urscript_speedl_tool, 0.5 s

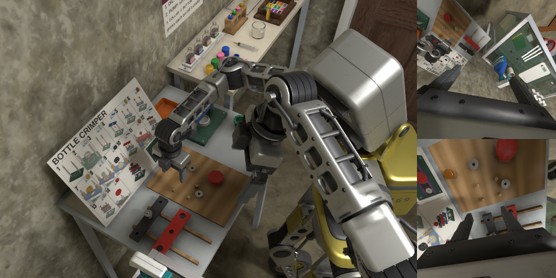R -115 1039 702, 0 100 0, 82 0 -57, 63. L 59 603 415, -29 96 0, 3 1 -100, 110. Base. Camera 1953, 0 78 63, 100 0 0

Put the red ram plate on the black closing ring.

speedl(in_tool([-0.199, 0.118, 0.078, 0.01, 0.00, -0.11]), a=5) # right
rq_move(110) # right
speedl(in_tool([0.000, 0.000, 0.000, 0.00, 0.00, 0.00]), a=5) # left
rq_move(0) # left
set_base([0.000, 0.000, 0.000])
